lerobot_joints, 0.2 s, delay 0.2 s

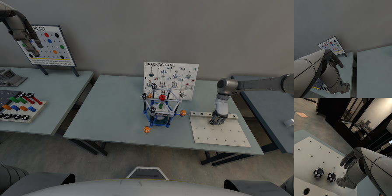R joints 75 66 -119 71 -53 80 12, 482 -446 866, -1 1 -100, -98 18 1, 39, tips 14 24 134, 26 78 135, 6 79 135, -11 43 72. L joints 88 104 -60 134 85 -91 81, 503 417 1312, 0 0 -100, -87 -49 0, 35, tips 13 -16 134, 16 -87 136, 7 -47 80, -11 -43 71. Torso joints 791. Base. Camera 132 2 1485, 64 2 -77, 3 -100 0
{"right_j1.pos": 74.6, "right_j2.pos": 66.3, "right_j3.pos": -118.7, "right_j4.pos": 71.4, "right_j5.pos": -52.7, "right_j6.pos": 80.0, "right_j7.pos": 12.1, "right_grip.pos": 37, "right_thumb_x.pos": 14.1, "right_thumb_y.pos": 23.8, "right_thumb_z.pos": 134.5, "right_index_x.pos": 25.7, "right_index_y.pos": 78.3, "right_index_z.pos": 135.3, "right_middle_x.pos": 6.5, "right_middle_y.pos": 78.8, "right_middle_z.pos": 135.0, "right_ring_x.pos": -10.9, "right_ring_y.pos": 43.2, "right_ring_z.pos": 71.7, "left_j1.pos": 88.3, "left_j2.pos": 103.7, "left_j3.pos": -59.5, "left_j4.pos": 134.5, "left_j5.pos": 84.5, "left_j6.pos": -91.2, "left_j7.pos": 81.2, "left_grip.pos": 34, "left_thumb_x.pos": 12.9, "left_thumb_y.pos": -15.6, "left_thumb_z.pos": 133.7, "left_index_x.pos": 15.8, "left_index_y.pos": -86.6, "left_index_z.pos": 135.5, "left_middle_x.pos": 6.9, "left_middle_y.pos": -46.7, "left_middle_z.pos": 79.8, "left_ring_x.pos": -11.1, "left_ring_y.pos": -43.4, "left_ring_z.pos": 71.0, "t1.pos": 790.8, "forward.pos": 0.0, "left.pos": 0.0, "turn_left.pos": 0.0}

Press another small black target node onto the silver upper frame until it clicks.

{"right_j1.pos": 73.3, "right_j2.pos": 65.1, "right_j3.pos": -118.9, "right_j4.pos": 67.5, "right_j5.pos": -53.6, "right_j6.pos": 80.5, "right_j7.pos": 8.7, "right_grip.pos": 37, "right_thumb_x.pos": 13.9, "right_thumb_y.pos": 23.6, "right_thumb_z.pos": 134.5, "right_index_x.pos": 25.7, "right_index_y.pos": 78.4, "right_index_z.pos": 135.3, "right_middle_x.pos": 6.5, "right_middle_y.pos": 79.1, "right_middle_z.pos": 135.6, "right_ring_x.pos": -11.6, "right_ring_y.pos": 43.3, "right_ring_z.pos": 71.5, "left_j1.pos": 88.3, "left_j2.pos": 103.7, "left_j3.pos": -59.5, "left_j4.pos": 134.5, "left_j5.pos": 84.5, "left_j6.pos": -91.2, "left_j7.pos": 81.2, "left_grip.pos": 34, "left_thumb_x.pos": 13.0, "left_thumb_y.pos": -15.3, "left_thumb_z.pos": 133.7, "left_index_x.pos": 16.3, "left_index_y.pos": -87.0, "left_index_z.pos": 135.5, "left_middle_x.pos": 6.9, "left_middle_y.pos": -46.8, "left_middle_z.pos": 79.7, "left_ring_x.pos": -11.1, "left_ring_y.pos": -43.6, "left_ring_z.pos": 70.7, "t1.pos": 790.8, "forward.pos": 0.0, "left.pos": 0.2, "turn_left.pos": 0.0}
